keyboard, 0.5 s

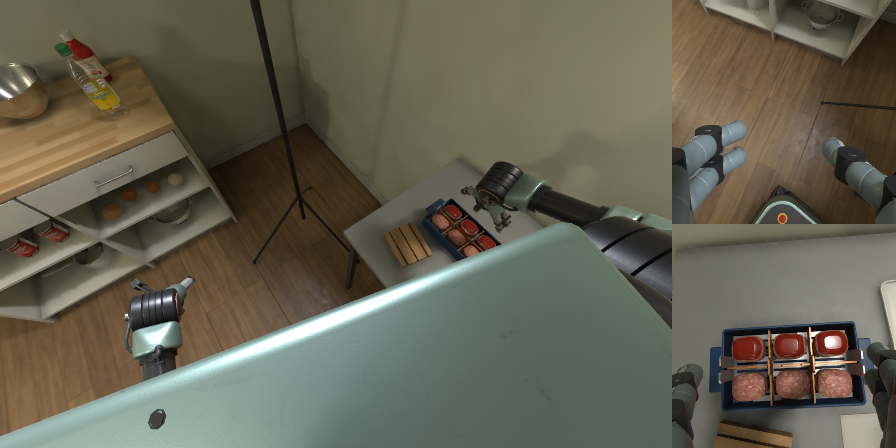R 437 673 403, 36 89 26, 57 1 -82, 126, tips 0 -75 146, 12 73 147, -12 74 147. L -429 708 149, -41 87 28, 57 0 82, 60, tips 0 39 145, 12 -37 147, -12 -38 147. Base. Camera 877, 0 89 46, 100 0 0

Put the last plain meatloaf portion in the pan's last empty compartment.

R> d5 r12 s4 i1 l3
